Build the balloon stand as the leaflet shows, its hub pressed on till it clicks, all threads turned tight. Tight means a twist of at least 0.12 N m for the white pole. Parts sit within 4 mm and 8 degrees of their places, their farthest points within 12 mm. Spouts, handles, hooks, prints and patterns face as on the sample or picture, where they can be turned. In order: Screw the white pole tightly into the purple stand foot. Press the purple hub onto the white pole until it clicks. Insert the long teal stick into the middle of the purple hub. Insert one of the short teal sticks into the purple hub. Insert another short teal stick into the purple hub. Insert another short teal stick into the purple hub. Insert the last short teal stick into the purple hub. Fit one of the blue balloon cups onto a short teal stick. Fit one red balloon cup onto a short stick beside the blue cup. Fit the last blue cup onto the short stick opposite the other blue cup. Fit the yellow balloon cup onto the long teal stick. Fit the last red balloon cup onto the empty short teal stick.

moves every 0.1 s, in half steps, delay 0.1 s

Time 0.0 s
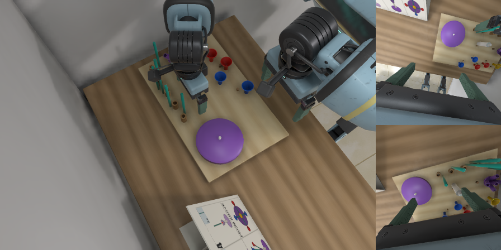C567 R492702357500600500453500588110e505658432 L544669335499600500452500588110e600629284

hold
B500501500
B500504499
B499508497
B499513496
B499517495
B498520493
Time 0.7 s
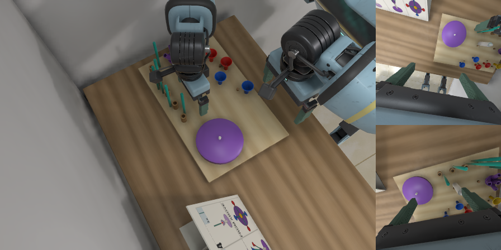C567 R494702355500600499453501588110e507658430 L545669333500600500453500588110e601629282

B498523492
B498526492
B498529491
B497532490
B497534489
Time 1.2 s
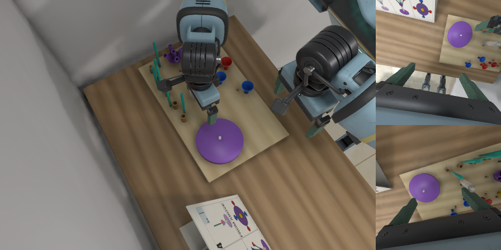C567 R500702348500600499456500590110e515658423 L550669324500600500455500590110e605629271

B498535488
B498537488
B497537488
B497537488
B497537488
